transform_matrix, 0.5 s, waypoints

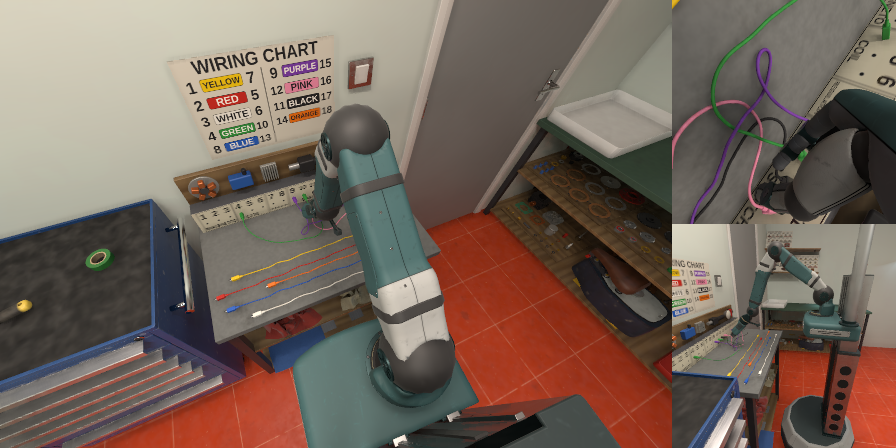R 628 -3 78, 55 -57 -60, 41 82 -40, 8, tips 16 30 125, 15 64 126, 7 43 71. Base. Camera 10 150 828, 57 -19 -80, -32 -95 0
matrix: -0.724 0.410 0.554 0.628 0.026 0.820 -0.572 -0.003 -0.689 -0.400 -0.604 0.078; gripper: 0.008; thumb: 0.016 0.030 0.125; index: 0.015 0.064 0.126; middle: 0.007 0.043 0.071
base: 0.000 0.000 0.000

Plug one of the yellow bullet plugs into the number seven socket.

matrix: -0.432 0.886 0.167 0.574 0.751 0.456 -0.477 -0.101 -0.499 -0.081 -0.863 0.068; thumb: 0.015 0.030 0.125; index: 0.015 0.063 0.126; middle: 0.006 0.044 0.073
